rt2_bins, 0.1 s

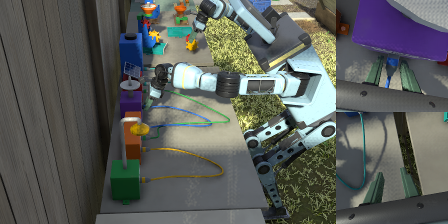R 495 -343 990, 43 1 -90, 0 -100 -1, 32. L 755 155 854, 43 -1 -90, -1 -100 1, 32. Base. Camera 719 1690 1802, -4 -84 -54, -100 5 0

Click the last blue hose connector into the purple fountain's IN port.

0 128 128 128 128 128 128 180 121 128 136 128 130 129 180 128 128 128
